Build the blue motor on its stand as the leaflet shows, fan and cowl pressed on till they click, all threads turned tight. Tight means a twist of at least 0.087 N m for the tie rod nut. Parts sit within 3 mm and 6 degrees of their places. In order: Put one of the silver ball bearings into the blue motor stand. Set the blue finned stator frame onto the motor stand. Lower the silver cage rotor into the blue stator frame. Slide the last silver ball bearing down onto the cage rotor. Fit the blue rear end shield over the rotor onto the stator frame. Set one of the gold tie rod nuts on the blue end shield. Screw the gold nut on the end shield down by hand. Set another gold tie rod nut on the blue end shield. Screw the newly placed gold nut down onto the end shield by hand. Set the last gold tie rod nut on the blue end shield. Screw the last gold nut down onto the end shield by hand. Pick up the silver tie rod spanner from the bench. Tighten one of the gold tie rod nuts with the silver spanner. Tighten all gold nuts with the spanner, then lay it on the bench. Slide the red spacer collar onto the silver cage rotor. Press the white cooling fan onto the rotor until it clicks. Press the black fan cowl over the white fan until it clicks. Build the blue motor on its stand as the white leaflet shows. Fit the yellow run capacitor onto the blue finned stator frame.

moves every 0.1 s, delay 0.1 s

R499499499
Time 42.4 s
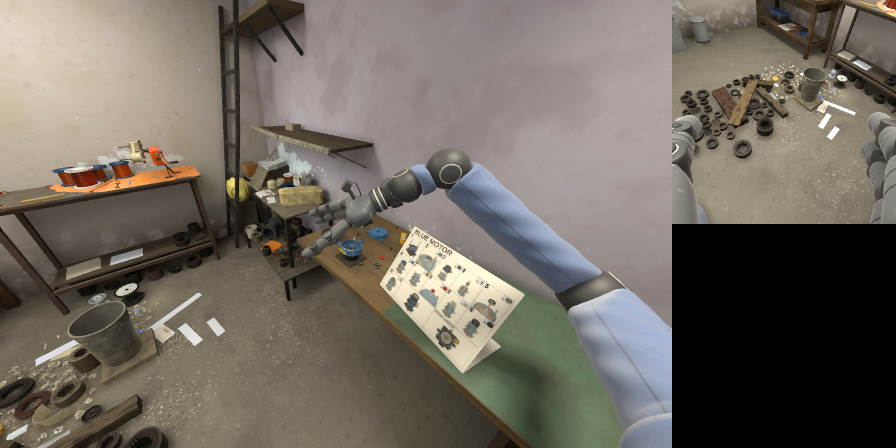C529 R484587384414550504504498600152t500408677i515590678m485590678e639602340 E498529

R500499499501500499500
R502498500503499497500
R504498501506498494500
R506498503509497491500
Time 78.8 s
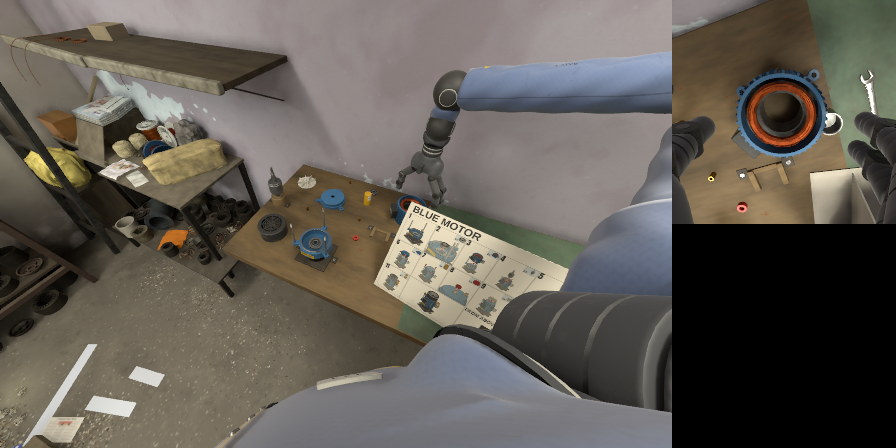C549 R574652409500600499563500423133t500421677i515577678m485576678e654536343 E480549

R498507499501524500500
R498508499501529500500e499505502
R498509498500530500500e498504503
R498515499500525501500e498506503
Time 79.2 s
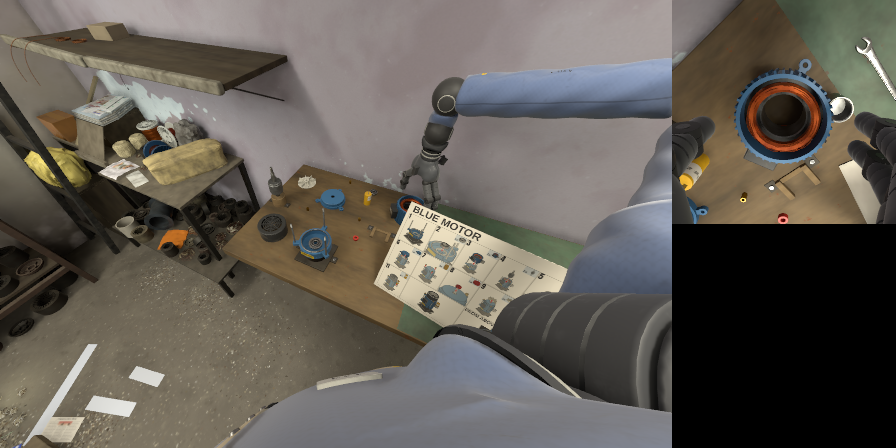C549 R574656409500600500527500404133t500421677i515577678m485576678e653538344 E480549

R499521499500519501500
R499520499501511500500
R500515498
R499507498
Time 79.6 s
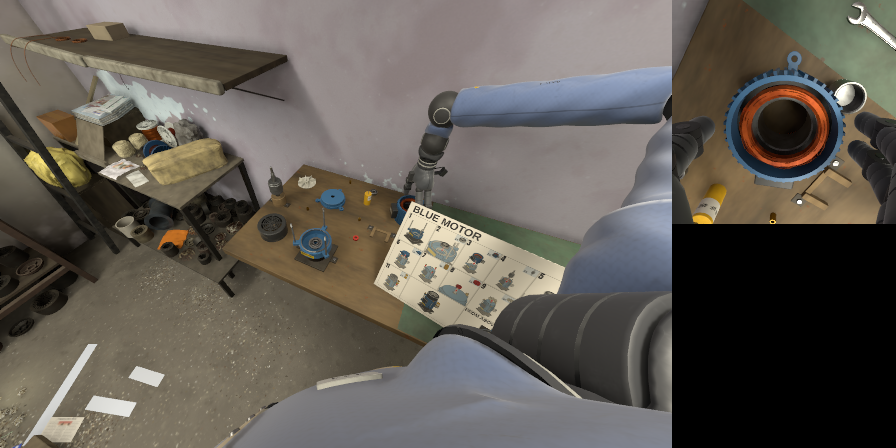C549 R573665409500600500508500400133t500421677i515577678m485576678e653541346 E480549

hold
hold
hold
Rt500505500i500496500m500496500
R500498500i500495500m500495500
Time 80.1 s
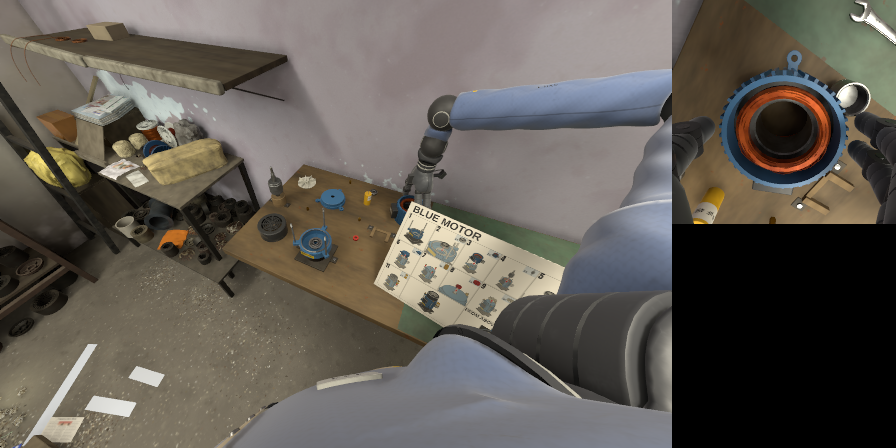C549 R573666409500600501509501400131t500423677i515576678m485576678e653541346 E480549

Ri500495500m500495500
Rt500502500i500495500m500495500
Rt500502500i500495500m500495500
Rt500502500i500495500m500495500
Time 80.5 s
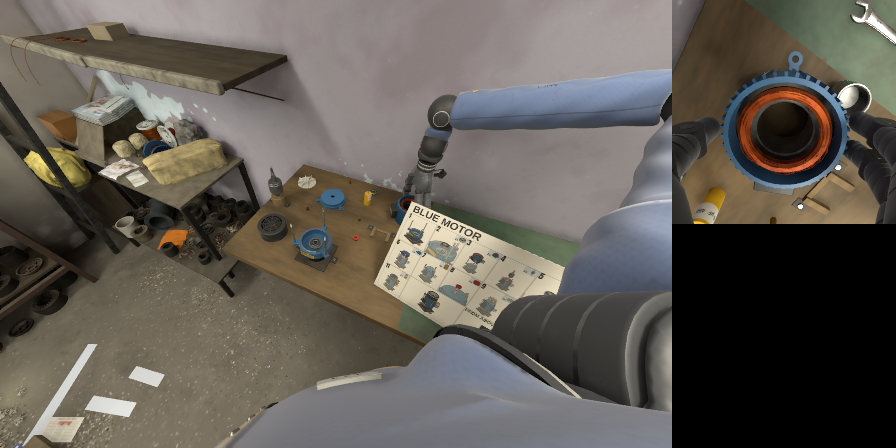C549 R574665409500600501509501400120t500427677i515570678m485569678e653541346 E480549

Rt500503499i500494500m500495500
Rt500503499i500494500m500494500
Rt500503500i500494500m500494500
Rt500504500i500500501m500500501
Rt500504500m500501500
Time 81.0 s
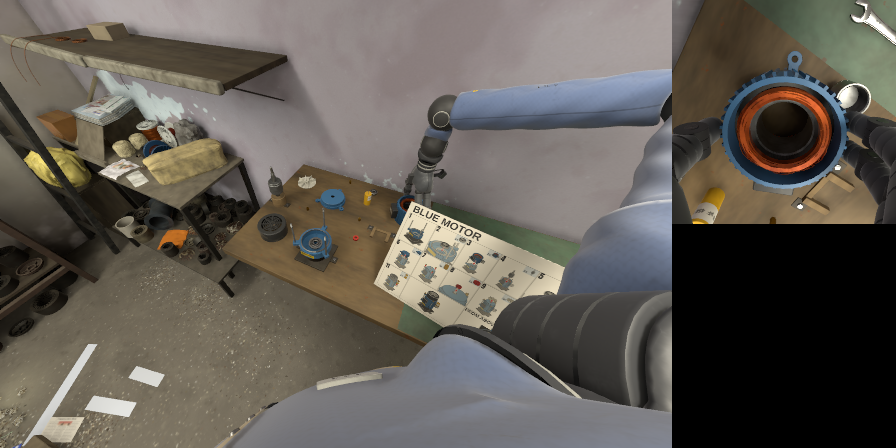C549 R574665409500600501509501400111t500431676i515565678m485565678e653541346 E480549

Rt500500501i500498500m500498500
Rt500516501i500483500m500483500
Rt500535498i500469498m500469499
Rt500550492i500459496m500459496
